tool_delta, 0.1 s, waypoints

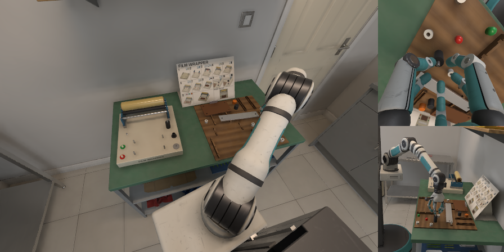R 490 717 663, -1 100 0, -100 -1 4, 42, tips 0 -29 147, 28 -9 147, 17 23 147, -17 23 146, -27 -9 146. Base. Camera 819, 0 77 64, 100 0 0

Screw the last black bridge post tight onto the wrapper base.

R499490503500500496499i499500500m500500500r500500500l500500500 B500500500
